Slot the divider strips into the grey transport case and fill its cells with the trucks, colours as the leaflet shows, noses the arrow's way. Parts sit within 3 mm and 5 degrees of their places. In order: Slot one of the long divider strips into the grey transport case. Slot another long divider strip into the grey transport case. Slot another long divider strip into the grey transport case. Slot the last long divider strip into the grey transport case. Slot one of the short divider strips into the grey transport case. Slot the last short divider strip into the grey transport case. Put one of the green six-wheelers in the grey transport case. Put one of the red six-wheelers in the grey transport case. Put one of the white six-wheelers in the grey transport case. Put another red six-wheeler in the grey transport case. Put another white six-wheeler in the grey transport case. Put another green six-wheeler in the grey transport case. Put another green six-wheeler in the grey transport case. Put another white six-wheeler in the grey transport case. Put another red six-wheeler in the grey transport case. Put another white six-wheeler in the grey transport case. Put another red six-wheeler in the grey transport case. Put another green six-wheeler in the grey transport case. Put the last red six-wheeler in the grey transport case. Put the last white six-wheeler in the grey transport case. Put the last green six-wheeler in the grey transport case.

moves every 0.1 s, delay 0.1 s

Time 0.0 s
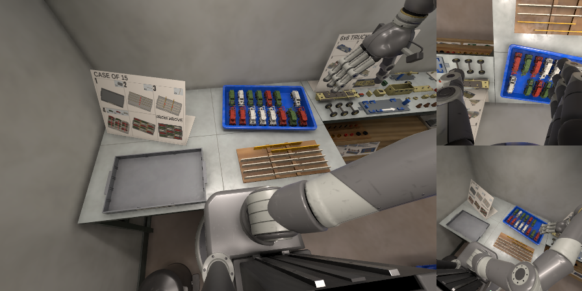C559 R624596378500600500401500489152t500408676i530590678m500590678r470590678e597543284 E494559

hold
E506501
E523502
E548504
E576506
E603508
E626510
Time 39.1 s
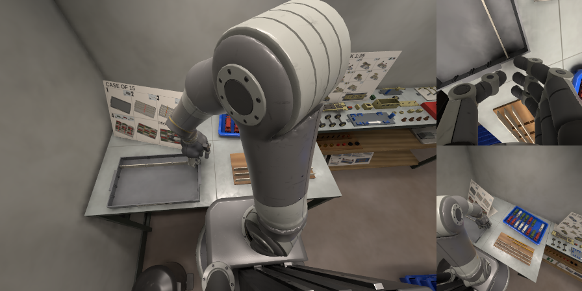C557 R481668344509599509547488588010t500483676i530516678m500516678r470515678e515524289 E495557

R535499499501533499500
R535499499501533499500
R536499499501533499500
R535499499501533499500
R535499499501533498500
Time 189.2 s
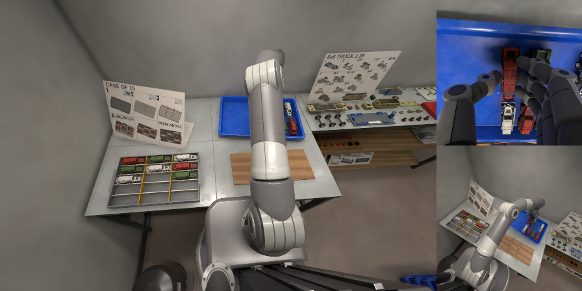C557 R568678442503600500600497495021t500476676i530520679m500521678r470521678e532575355 E495557

R500490500i500489496
R500480500m500490496
R500473500
R498471498
R490474490500499500500
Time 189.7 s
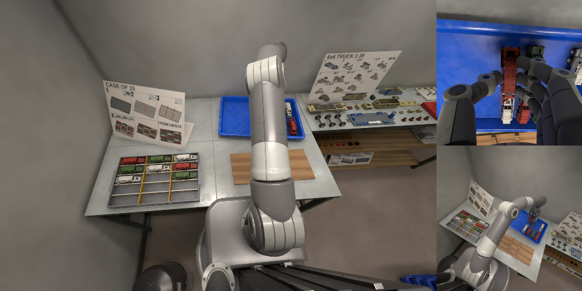C557 R567667441503600500600497495021t500476676i530520678m500520678r470520678e532570353 E495557

R480478479500497499500
R468487468500488499500
R460495460500479499500
R457499457499474499500
R456500457499471498500
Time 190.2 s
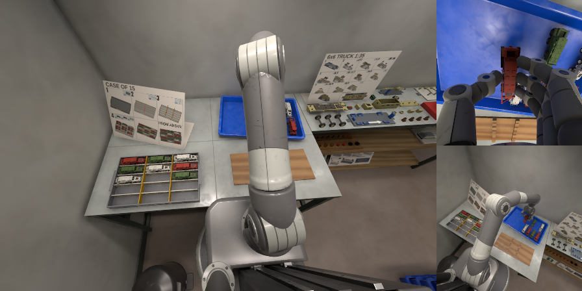C557 R550661424505600502597495524021t500476676i530520678m500520678r470520678e521550337 E495557

R457501457500470498500
R456500456500470499500
R457499456499470499500
R457500457499470499500
R456501458500471499500
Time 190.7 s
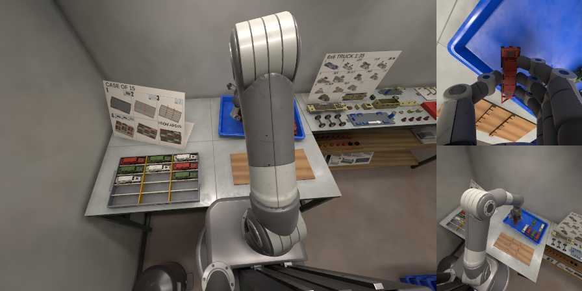C557 R525662399506600506567492573021t500476676i530520678m500520678r470520678e517534316 E495557

R456501458500471499500
R456501459500470499500
R455501460501470500500
R454501460501471500500
R454500460500472500500
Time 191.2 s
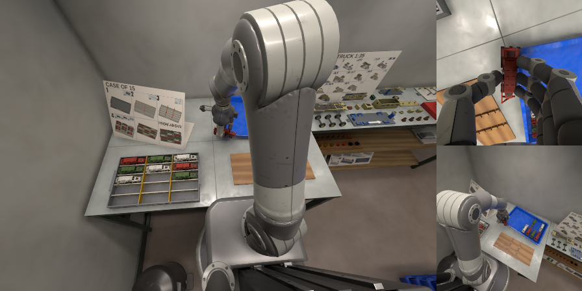C557 R500662377502599511516488598021t500476676i530520678m500520678r470520678e518526299 E495557

R454501461500479500500
R454501463500487500500
R452501463500493501500
R451502464
R451502465
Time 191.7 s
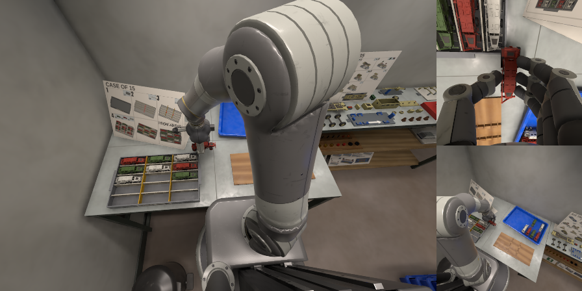C557 R474663356500599513492487599021t500476676i530520678m500520678r470520678e514524290 E495557

R450502466499501500500
R449502466
R449502467
R450502468
R450502468
